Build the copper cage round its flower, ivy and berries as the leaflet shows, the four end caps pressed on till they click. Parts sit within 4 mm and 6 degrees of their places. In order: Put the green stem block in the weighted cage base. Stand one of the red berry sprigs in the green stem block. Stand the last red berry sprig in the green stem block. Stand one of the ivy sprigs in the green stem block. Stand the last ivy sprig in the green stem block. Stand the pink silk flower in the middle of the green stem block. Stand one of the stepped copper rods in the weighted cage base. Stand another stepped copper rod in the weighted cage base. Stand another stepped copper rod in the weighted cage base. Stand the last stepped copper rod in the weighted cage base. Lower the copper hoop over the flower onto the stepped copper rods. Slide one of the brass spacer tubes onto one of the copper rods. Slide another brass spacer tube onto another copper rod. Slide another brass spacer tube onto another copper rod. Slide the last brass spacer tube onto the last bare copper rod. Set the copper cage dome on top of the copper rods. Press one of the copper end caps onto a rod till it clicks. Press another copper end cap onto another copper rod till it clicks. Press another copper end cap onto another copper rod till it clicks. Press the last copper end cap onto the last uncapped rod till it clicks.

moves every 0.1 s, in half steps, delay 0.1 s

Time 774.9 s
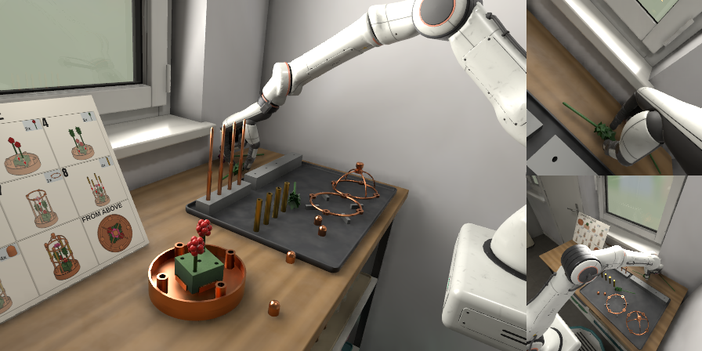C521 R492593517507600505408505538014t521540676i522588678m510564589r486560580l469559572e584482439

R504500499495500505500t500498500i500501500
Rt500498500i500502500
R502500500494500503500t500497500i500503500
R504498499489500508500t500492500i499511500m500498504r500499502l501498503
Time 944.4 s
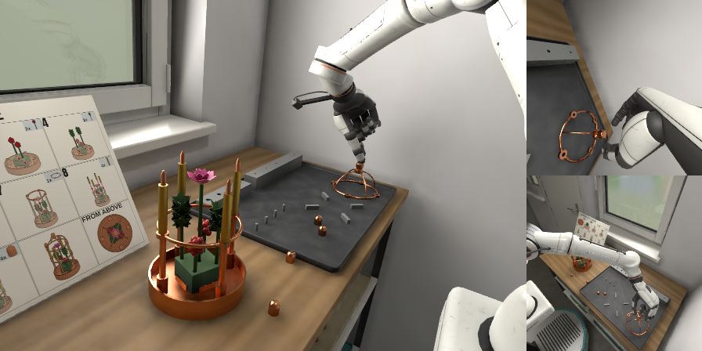C521 R578572501548587486528500596026t521533677i521599679m509562606r486557594l470555585e575474388

R503528495t500506499i500494499m500499498r500500499l501500499
R503532495t500504500i500497500m500499500r500501500l501500500
R502524498i500499500
R500514498r500500501
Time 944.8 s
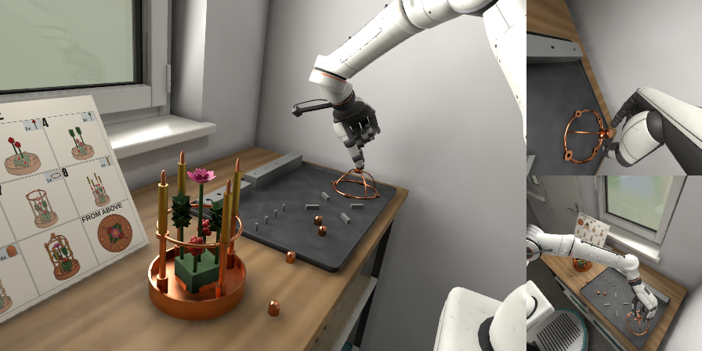C521 R578577501548587487528499596019t522538676i521595678m509561605r486557593l470555584e575475389

Rm500501500
hold
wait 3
R501496496
hold
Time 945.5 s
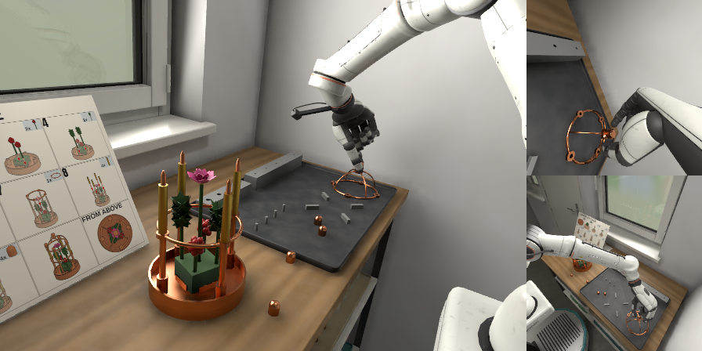C521 R578579501548587487528499596020t522537677i522596678m509562605r486557594l470555585e575476390

hold
R502498498
hold
Rt500503500i500496500
R502500498t500505500i500494500
R500502500t500505500i500493500
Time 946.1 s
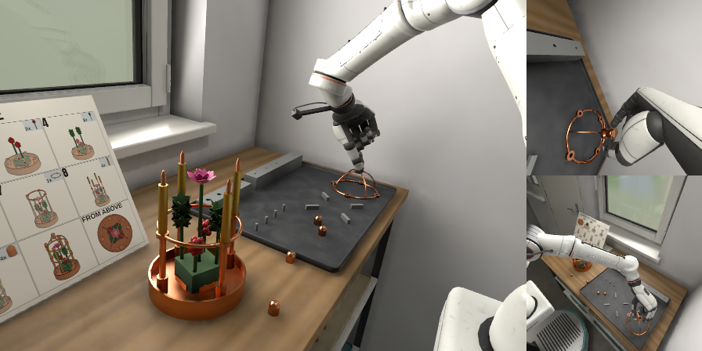C521 R578578501548587487528499596018t522539677i522594679m509562605r486557594l470555585e575475389

R500502500t499505500i500493500
Rt500504500i501493500
Rt500505500i501493500
Rt500500499i501493500
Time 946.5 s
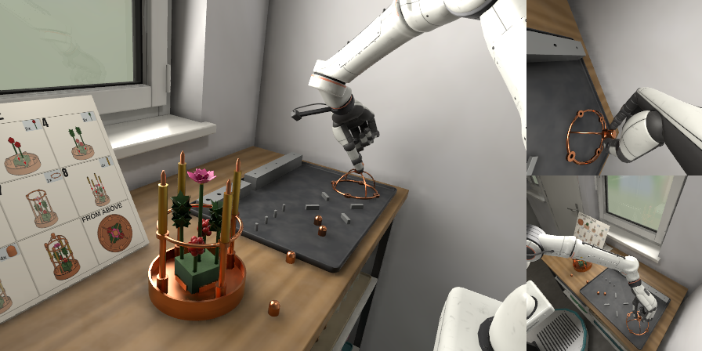C521 R578579501548587487528499596008t521544677i522585679m509562605r486557594l470555585e575476390

Rt500504499i500495498r500500499
Rt501511497i502489496m500500496r500501496l500501497
Rt502519495i503485494r500500496l501500496
R502496498t502519494i503483494m500500495r500500496l501500496
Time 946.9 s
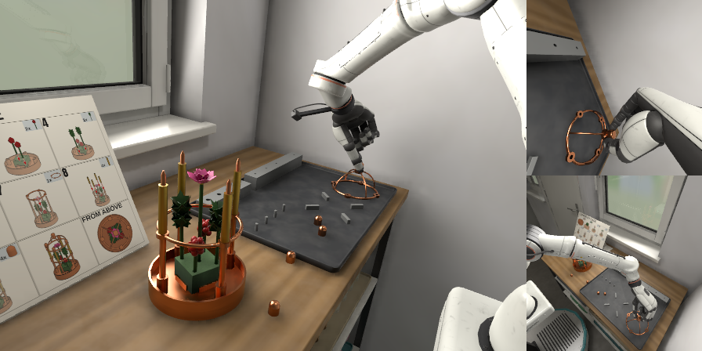C521 R578579501548587487528499596007t521545677i523583678m509562603r486558592l470556583e575476390

R502486498t501519495m500500495r499500496l501501496
R500476498r499500496l501501496
R500470498m500500496r500501496l500501497
R500472498t502518495m500500496r500501496l500500497
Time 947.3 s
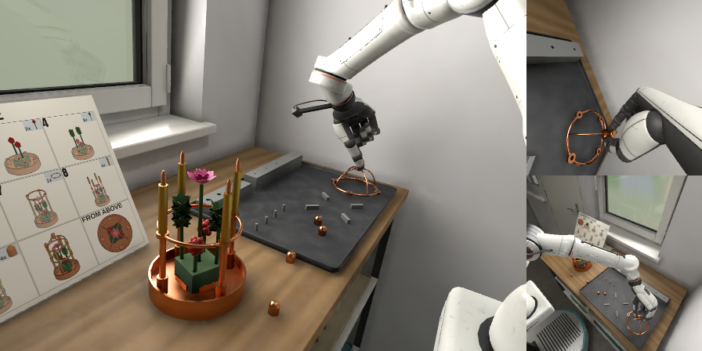C521 R578576501548587487528499596006t521546677i523583678m509562598r486557586l470557578e575475389

Rm500500496r500501496l500501497
R502490498m500500496r500501496l500501497
R502496498m500500496l500501497
Rm500501496r499502498l500501498
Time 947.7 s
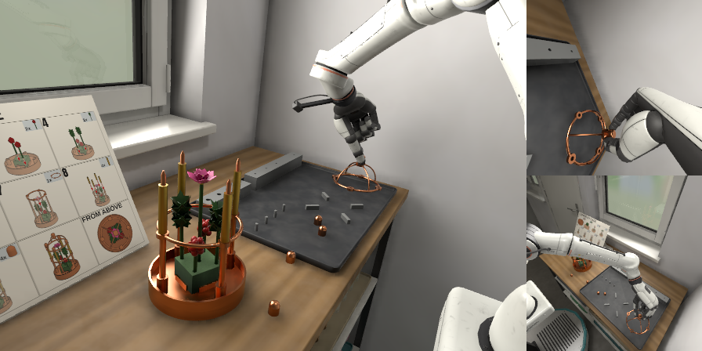C521 R578574501548587487528499596006t521546677i523583678m509563593r486558582l469558574e576474388

R497496494
R485486482500496498500
R470476464498492498500t503518494r500502499
R453464442498486500500
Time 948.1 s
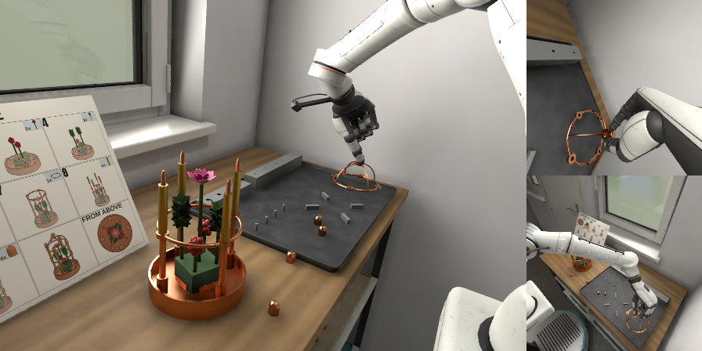C521 R576572499549587488526499597006t521546677i523583678m509564590r486560580l469559573e575473387

R443458428498482500500
R438452422500480500500
R435454421498480500500
R435452419498480500500
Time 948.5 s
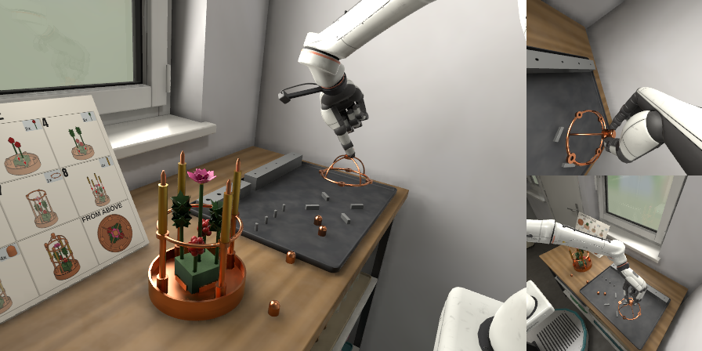C521 R563564485550586495512499599006t521546676i523583678m509564590r486561580l469559572e575465374

R435454419496480499500
R437454418496480501500
R437454418496480501500
R439454420498480500500
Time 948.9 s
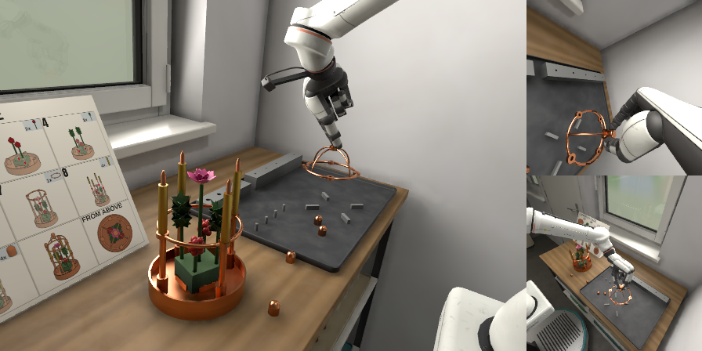C521 R548554468551586502496499600006t521546676i523583678m509564590r486561580l469559572e578457359

R439456420498480500500
R439456418496478501500
R441456418496478501500
R441456418496480503500
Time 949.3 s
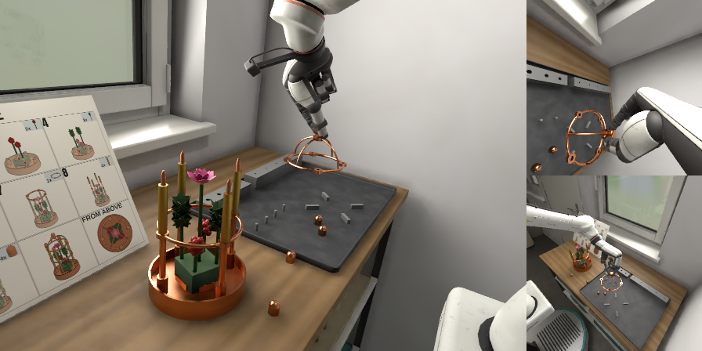C521 R535545452550586511480499598006t521546676i523583678m509564590r486561580l469559572e583453347

R441454416498480502500
R443456418498478500500
R441456416496478501500
R443456416496478501500
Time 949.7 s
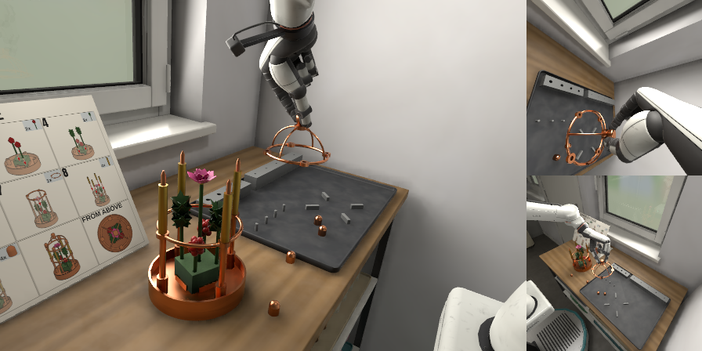C521 R521536435547586520464499593006t521546676i523583678m509564590r486561580l469559572e589452338

R443456416498478502500
R443456416498478502500
R445460415496478501500
R444460411496478501500
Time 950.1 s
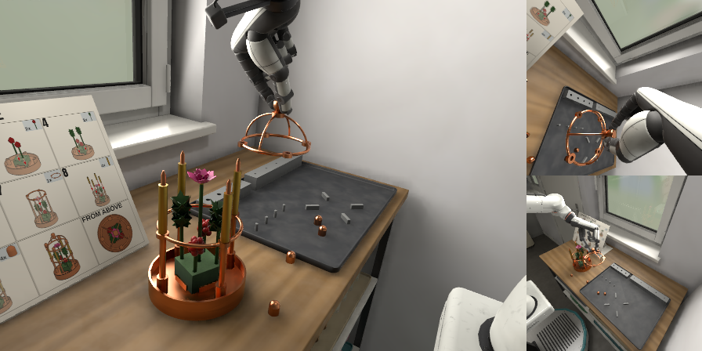C521 R508527417543586528448498586006t521546676i523583678m509564590r486561580l469559572e594451334

R446464413498478502500t503518495l500501500
R446468411498478502500
R446472409496478503500
R446480407496478501500
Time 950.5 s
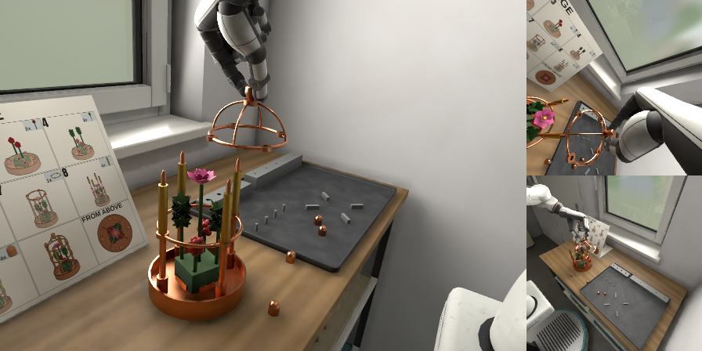C521 R496520399537586535435497576006t522546676i523583678m509564590r486561580l468560572e597451333

R446488409498478500500
R456500426498480500500
R467510442496486503500
R481522466496492503500
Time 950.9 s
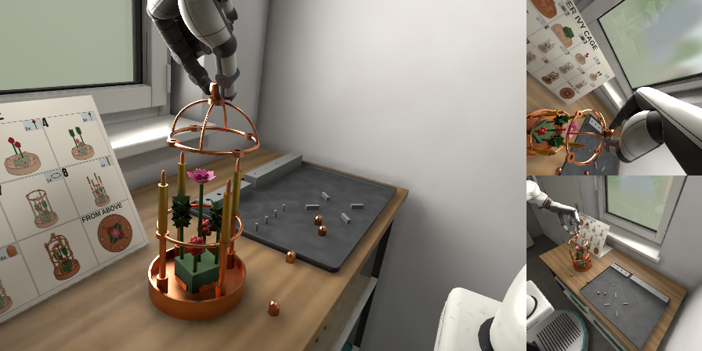C521 R484518381531586540424498565006t522546676i523583678m509564590r486561580l468560572e595451333

R492528485
R500520498498498500500
hold
hold
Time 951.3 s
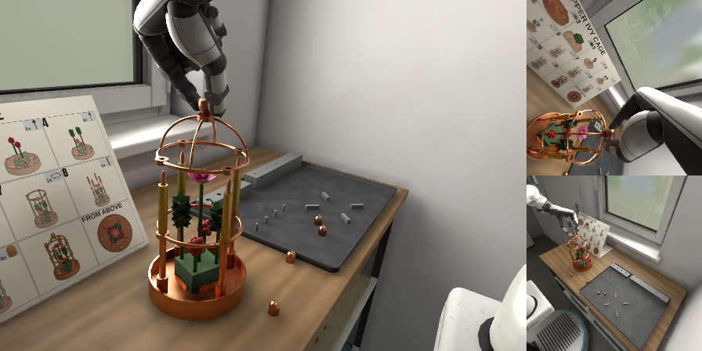C521 R482523378530587540422498563006t522546676i523583678m509564590r486561580l468560572e593451333

hold
R500498500
hold
R502502500500498500500
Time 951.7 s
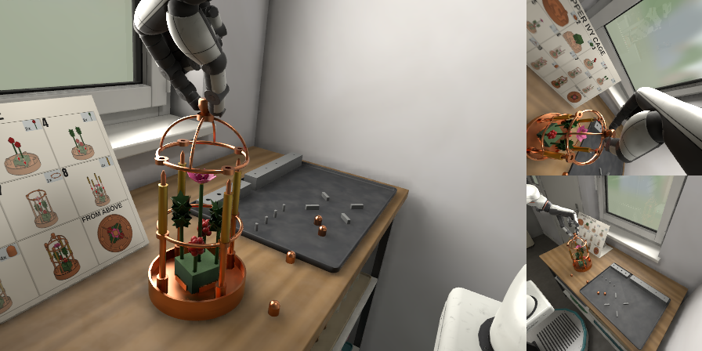C521 R482523378529587540422498563006t522546676i523583678m509564590r486561580l468560572e594451333

R502506502500496500500
R503510504500496500500
R505510503500496500500
R502510502
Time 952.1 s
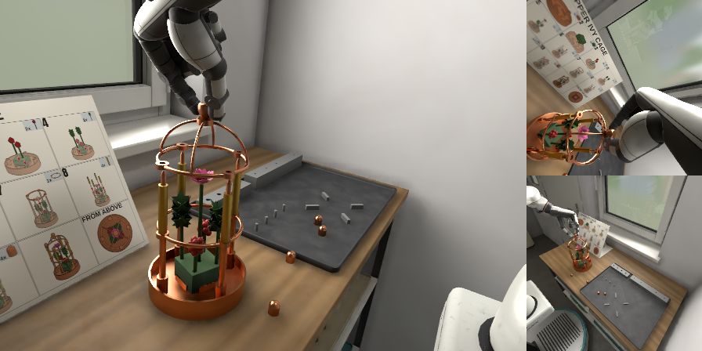C521 R482525379529587540421498561006t522546676i523583678m509564590r486561580l468560572e594451333

R502508500
R502510500
R502510500
R502510502
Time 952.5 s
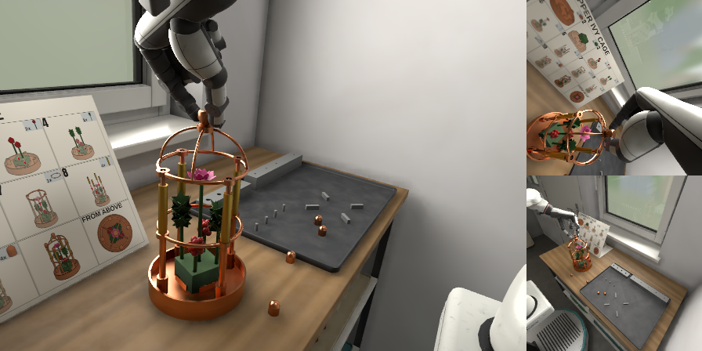C521 R482527379528587541420498560006t522546676i523583678m509564590r486561580l468560572e594451333

R502510502t504518495
R502510500
R502508500
R502506500
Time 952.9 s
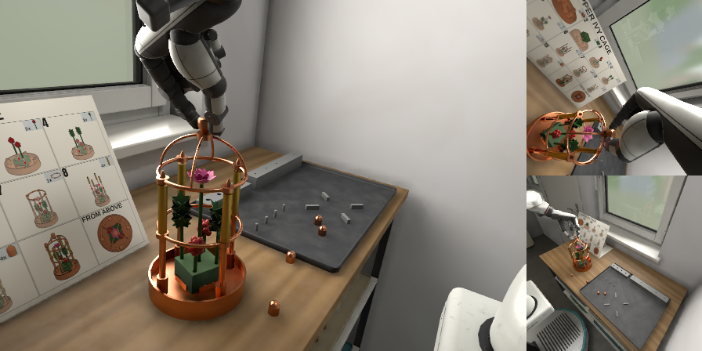C521 R482530379528587541420498560006t522545676i523583678m509564590r486561580l468560572e594451333

hold
hold
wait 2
R502498502
R503500504
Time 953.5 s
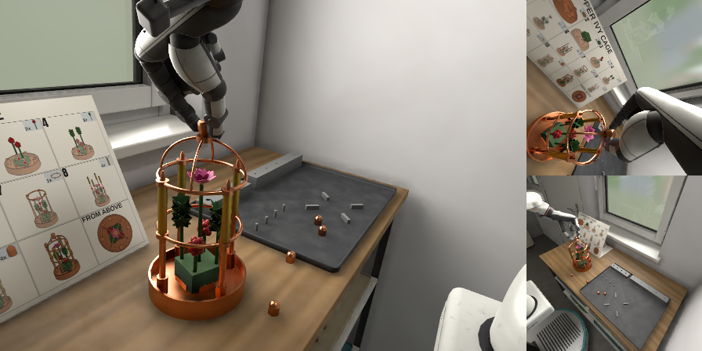C521 R482531378528587541420498560006t522546676i523583678m509564590r486561580l468560572e593451333

R503500504
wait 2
Rt502509498i501491498
R502498502t501500500i500499500
Rt500499500i500501500
R502496502t500499500i500502500
Rt500499500
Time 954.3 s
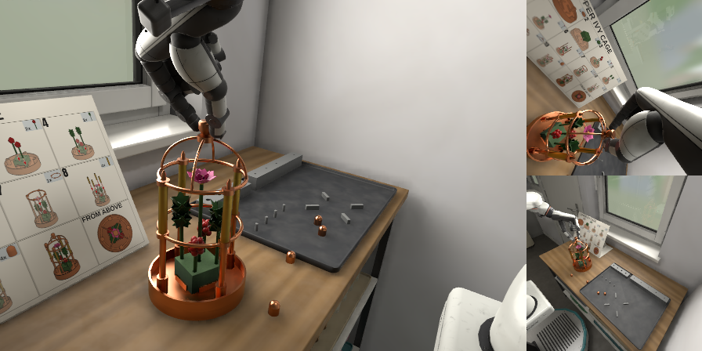C521 R482531379528587541420498560009t522543677i523584679m509564589r486561580l468560572e594451333

R502492502t500498500i500502500
R502480502t500491499i499510499m500499506r500497504l501497503
R502464502t500487500i499515500r500496505l500498504
R508460501499506504500t500491500i499512500m499499511r500497509l501497508
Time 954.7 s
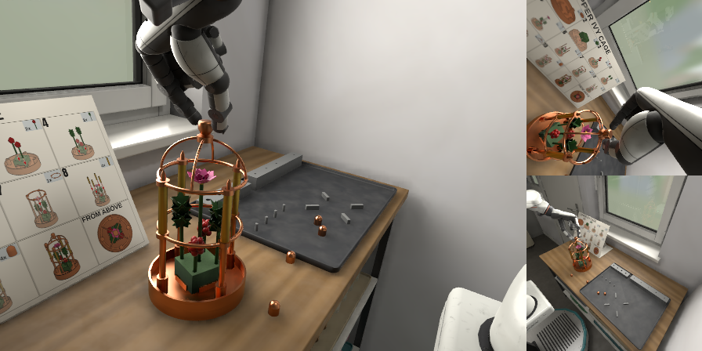C521 R482528379528587541420498560017t522538676i522591678m510563593r486559582l469558574e594451333

R516466502495510507500t499497500i499506500r500499507l501499505
R529484504492518511500m499502505r500499505
R539500506490524516500m500500503r500500503l501500502
R543516506490528516500m500500503r500500503l500500502
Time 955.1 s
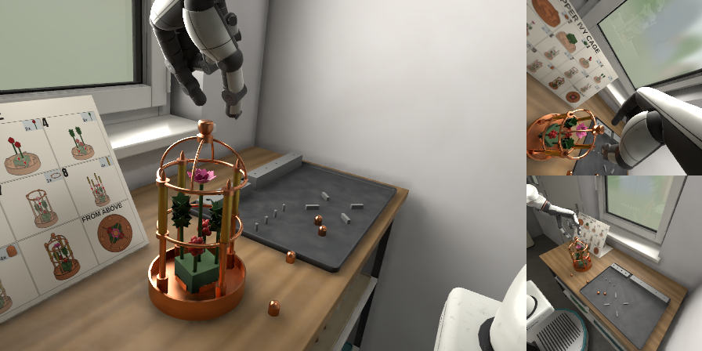C521 R486523379526590534427495568028t521532676i522601678m509563601r486557590l469556580e598451332

R545526503491530518500m500499504r500500503l500500502
R545536501491532518500l500500503
R547542501490532516500
R544546499490534514500r500500501
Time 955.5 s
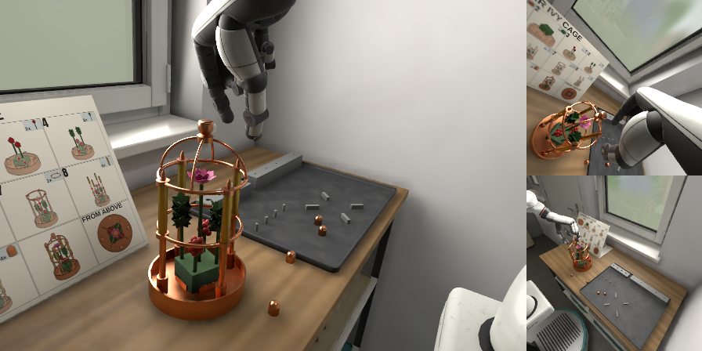C521 R495529379519596522445491583027t521532676i521601678m509562605r486557593l469556583e606451332

R544550497490534514500l501499501
R542556494492532513500
R539562492494534513500
R535566491494534511500
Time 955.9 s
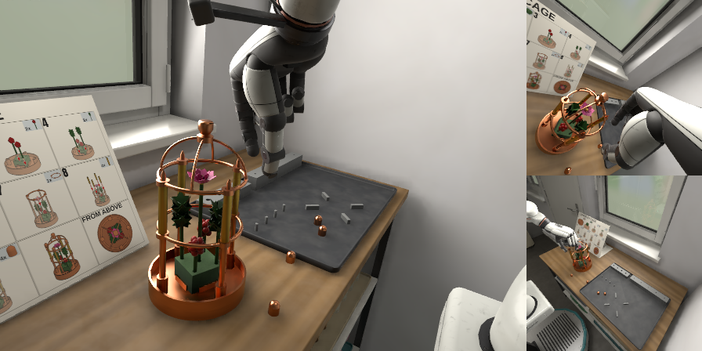C521 R504542377511599512468492594027t521532676i521601678m509562605r486557594l470555585e611452331

R531574489493536509500
R528580486493536509500
R526584484495536509500
R524588484495534507500
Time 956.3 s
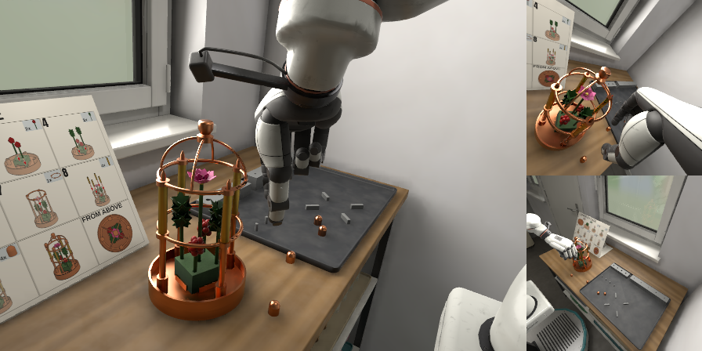C521 R510558373505600505495495600027t521532676i521601678m509562605r486557594l470555585e607452332

R522594483495534507500
R520600483495534507500
R518596485497530507500
R513578490499520504500
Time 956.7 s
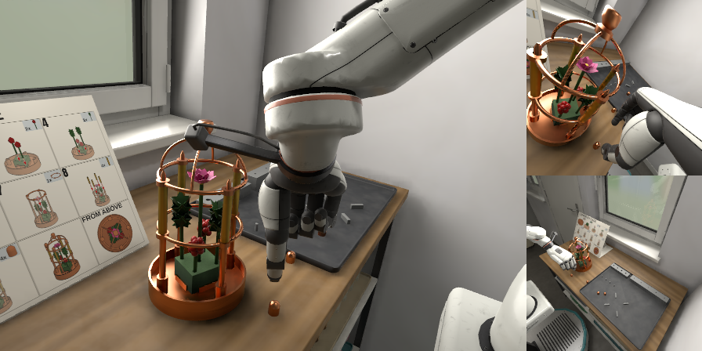C521 R514579369500600501521499598027t521532676i521601678m509562605r486557594l470555585e594451333

R507552495498510502500
R504526499
hold
hold
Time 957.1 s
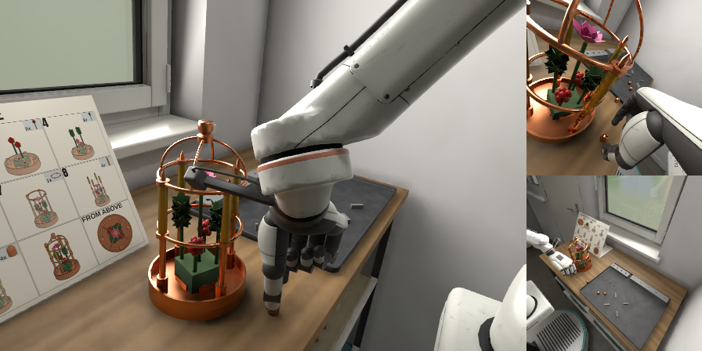C521 R515590368499600501528499596027t521532676i521601678m509562605r486557594l470555585e583452333

hold
R500510500t500502501i500496500
R498520500498498498500t500504501i500494500
R498524500t500505500i500494500
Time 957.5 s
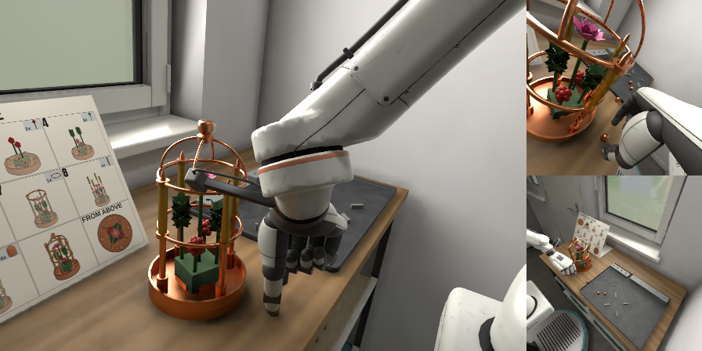C521 R515591368499600501527500596026t521533677i522599678m509562605r486557594l470555585e582452333

R500522500t500502500i499498500
R502518500t500505499i500495499m500500499r500501498l500500498
R500514500t500502500i500498500m500500501r500501500l500501500
R500510500t500503499i500496499m500501500
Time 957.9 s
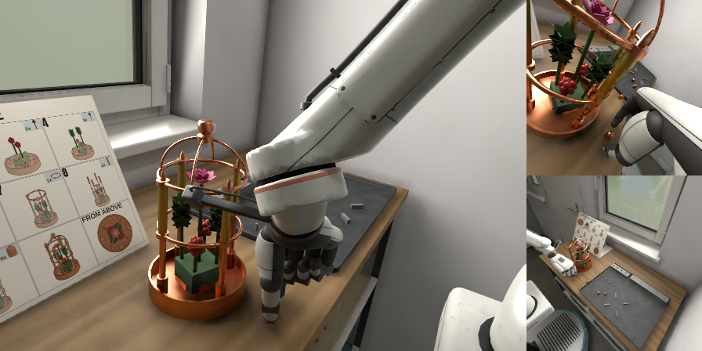C521 R514596368500600500527500596018t521538677i522594678m509562605r486557593l470555584e578453333

Rt500504499i500495499m500500497r500500497l500501498
Rt500501500i499500500m500500501r500499500l500499500
Rm500500501
R502498502t500500501i500500501r500500502
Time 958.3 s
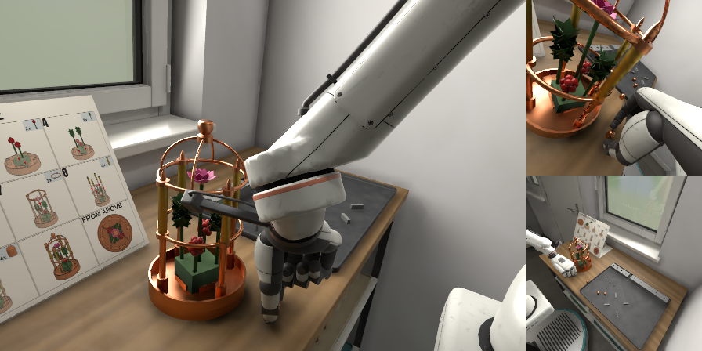C521 R514597368499600500527500596014t521541676i522592678m509562604r486557593l469555584e576454333

Rt500504500i501495500m499500501l501500501
R504500501502502502500t500505500i501494500
Rt500505500i501494500
Rt500504500i501495500
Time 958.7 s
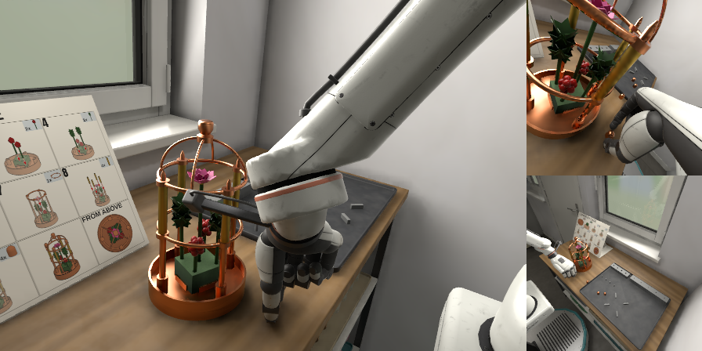C521 R515597368499600501527500596009t521544677i523588678m508561606r486557594l470555585e576453333

Rt500504500i501494500
Rt500504500i501494500
Rt500501499i500498499
Rt500506498i500493497m501500498r500500498l500501498
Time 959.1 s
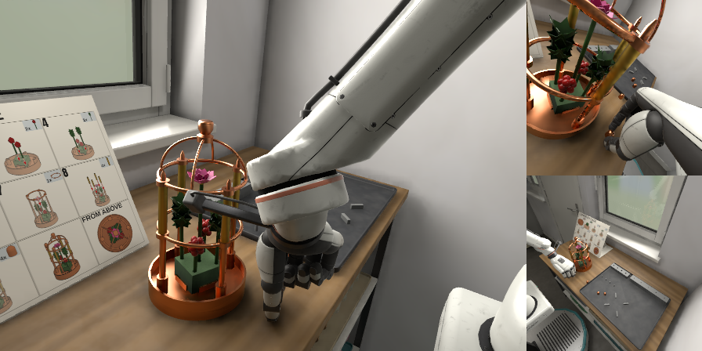C521 R515597368499600501527499596004t521547677i524583679m508562606r486557594l470555585e576453333

R500492500t501513496i501488495m501499495r500500496l501500496
R500484500t502517495i502485495r500500496l501500496
R500474502m500500495r500500496l501501496
R502472502m500500495r500500496l501501496
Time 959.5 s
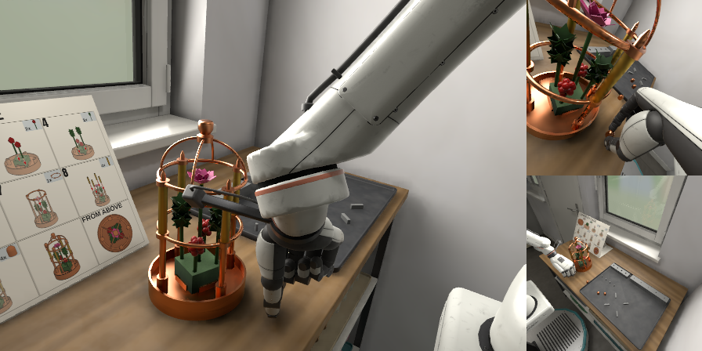C521 R514594368499600501528499596001t521548676i523581678m509561601r486557590l470555581e578453333

R502480500r499500496
Rm500500496r499501496l500501497
Rm500500496r500501496l500501497
R500500502
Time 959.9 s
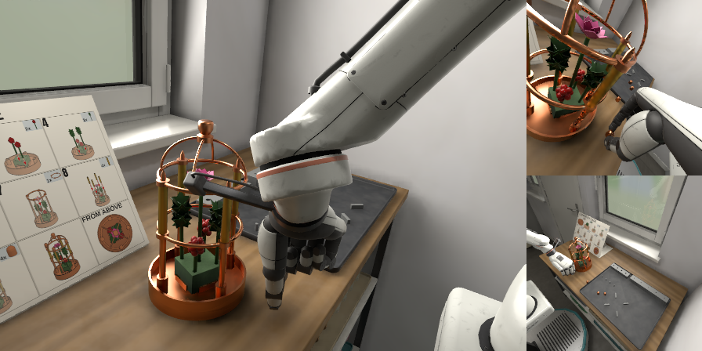C521 R515591368499600501528500596002t521548676i523582678m509561596r486557585l470557577e582452333

Rm500500496r500501496l500501497
hold
R498488500500502500500m500501497r499502498l500501498
R493470497500508500500
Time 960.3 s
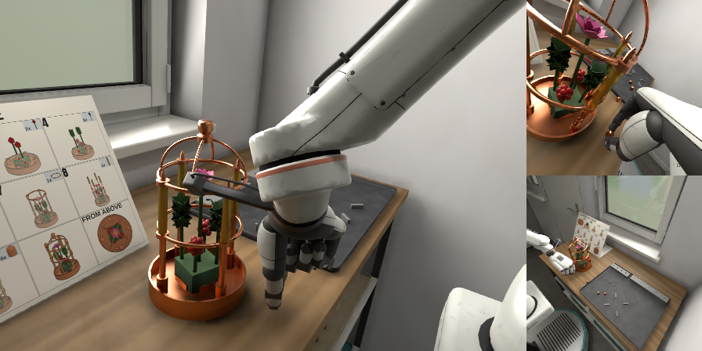C521 R515591368499600501528499596002t521548676i523582678m509562592r486558581l469558573e581452333

R487446496500516500500m500502498r499502499l500501499
R481424495500522500500
R477410493498526498500
R473402492498530498500
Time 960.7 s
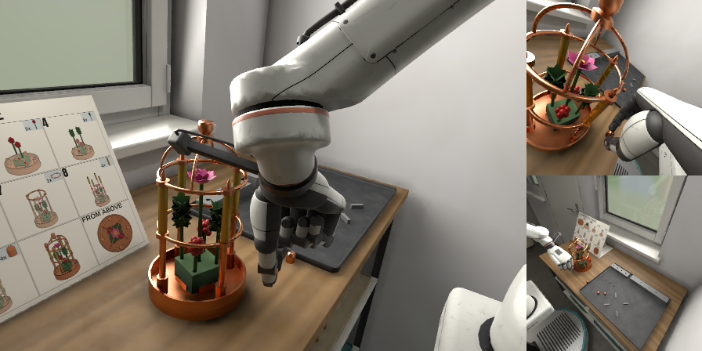C521 R511578367499600501540500592003t521548676i523582678m509564590r485560580l469560572e585452333

R473404492498530498500
R473406494500530498500
R473408496500530498500
R469408497498530498500
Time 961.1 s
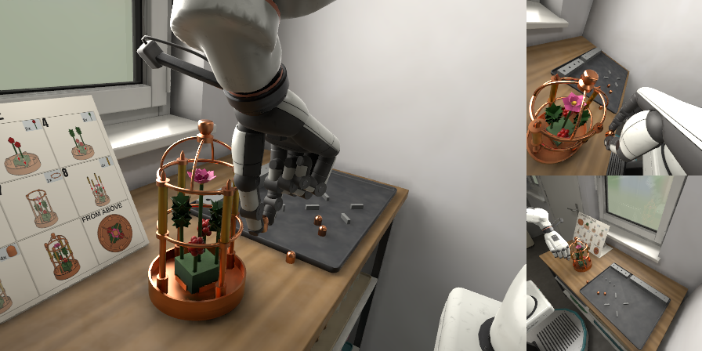C521 R505556365499600501559500580003t521548676i523582678m509564590r485560580l469560572e585452333

R465412499498532500500
R462426504498532500500
R465448507498528498500
R469472511498522498500
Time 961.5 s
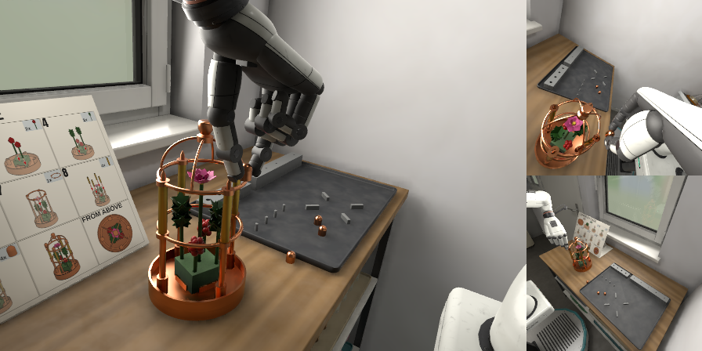C521 R498539365498600499576502564003t521548676i523582678m509564589r485560580l469560572e578453333

R477496510500514500500
R489516506
R498520502500502500500
hold
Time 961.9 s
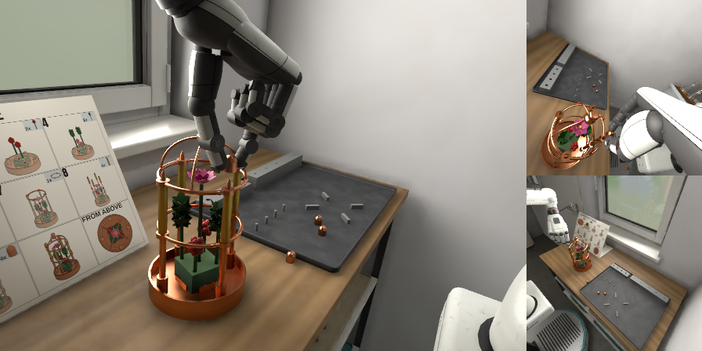C521 R494539367499600499582501558003t521548676i523582678m509564589r485560580l469560572e571455335

hold
R502498502500500502500
hold
hold
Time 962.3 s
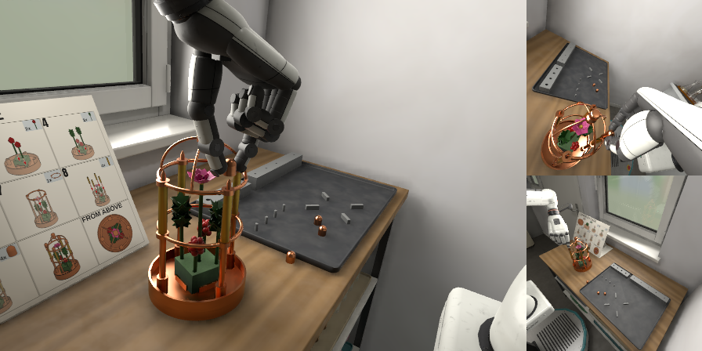C521 R493540367499600499582502557003t521548676i523582678m509564589r485560580l469560572e570455335

R504506499t504519494i502482494r500501499
R504512499t504520494i502481493
R502516502t504521494i503481493
R502514502
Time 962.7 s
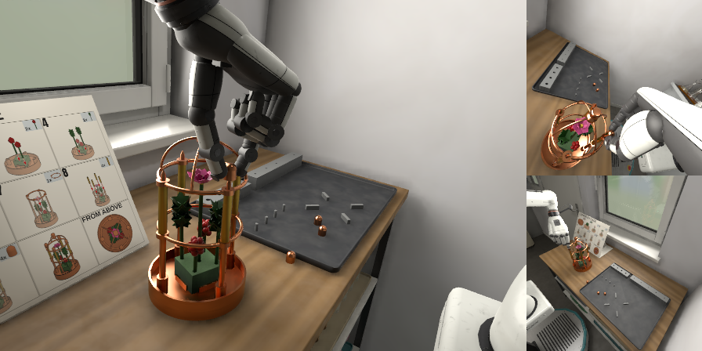C521 R494542367499600499582502557002t521549676i523581678m509564589r486561579l469560572e570455335

R502512502
R502512502
R502512502
R502510500
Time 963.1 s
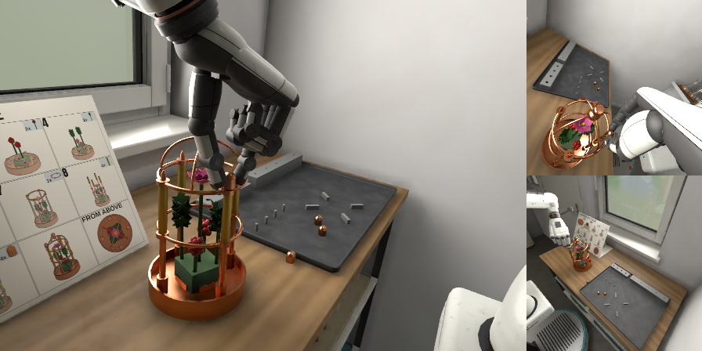C521 R494545367499600499582502557002t521549676i523582678m509564589r486561579l469560572e569455335

R504506499
hold
R502502500
R502498500
R502494502
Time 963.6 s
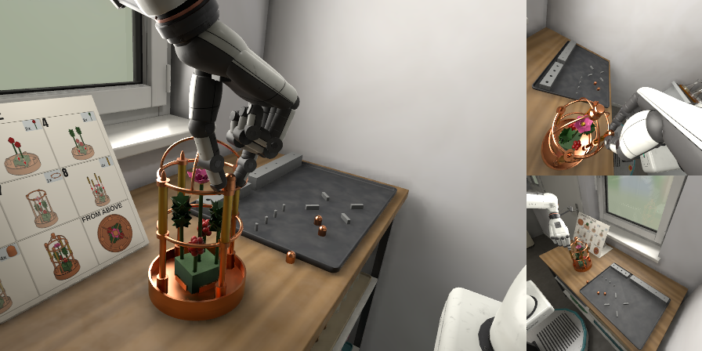C521 R494545367498600499582502557002t521549676i523581678m509564589r486561579l469560572e569455335

R502490502
hold
hold
hold
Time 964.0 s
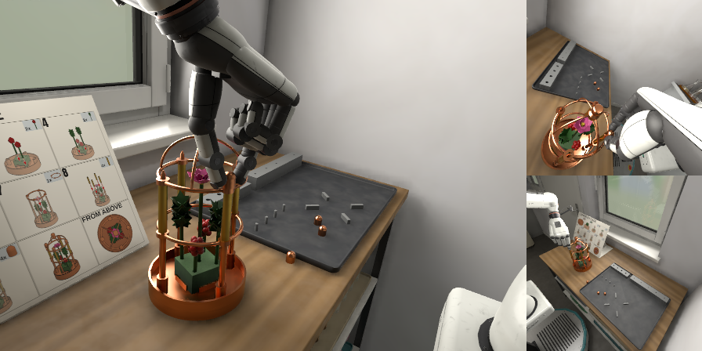C521 R494544367498600499582502557002t521549676i523582678m509564589r486561579l469560572e570455335

R502500500
R502504500
R502504502
hold
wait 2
